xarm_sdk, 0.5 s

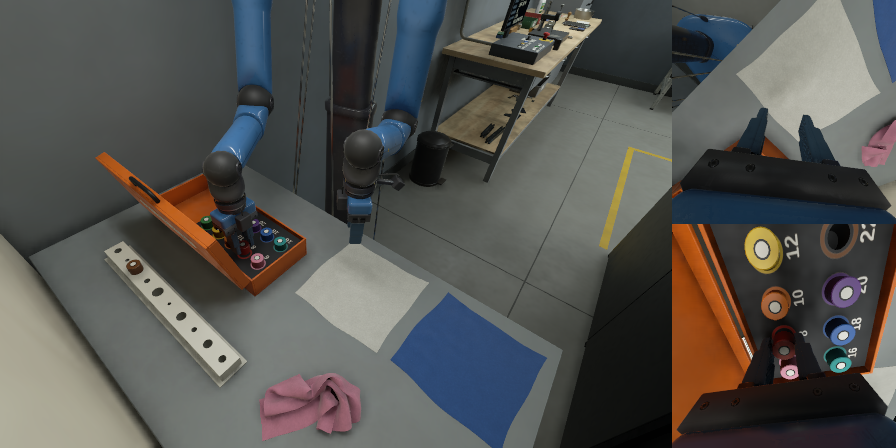R 498 -53 85, 2 5 -100, -96 29 -1, 31. L 396 210 152, 0 0 -100, 90 43 0, 45. Base. Camera 937 364 701, -68 -25 -69, -38 92 4
right.set_servo_cartesian([497.6, -52.9, 84.8, -179.7, 2.9, -107.1])
right.set_gripper_position(278)
left.set_servo_cartesian([396.5, 209.9, 151.8, -179.9, 0.0, 115.2])
left.set_gripper_position(405)
base.move(0.0, 0.0, 0.0)

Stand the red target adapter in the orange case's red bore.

right.set_servo_cartesian([497.8, -52.8, 72.9, -179.7, 3.0, -107.1])
right.set_gripper_position(0)
left.set_servo_cartesian([396.3, 209.8, 151.9, -180.0, 0.0, 115.2])
base.move(0.0, 0.1, 0.0)
